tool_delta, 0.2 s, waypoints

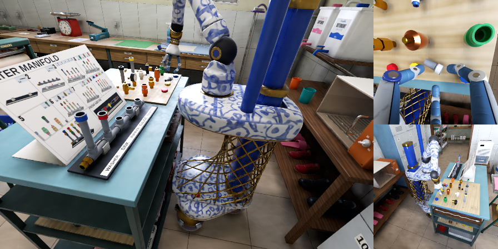R -86 353 1095, -15 97 -21, 67 25 70, 52, tips 0 -34 147, 30 17 147, -29 17 147. Base. Camera 1235, 3 58 82, 100 -6 0

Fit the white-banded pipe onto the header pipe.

R500506500531499494499t500500499i500500500m500500500 B500500500
